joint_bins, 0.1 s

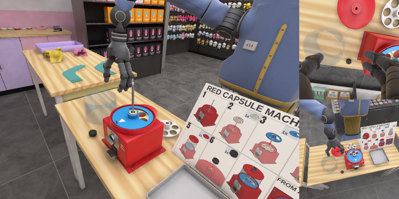R joints 122 41 -122 109 -69 13 53, 769 -257 949, 12 2 -99, -21 98 -1, 99, tips 0 -75 177, 15 46 178, -15 46 178. Torso joints 581. Camera 1028 379 1243, -50 -72 -48, -84 55 4

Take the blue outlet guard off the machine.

128 127 130 131 129 126 132 137 128 132 128 128 128 128 128 128 128 128
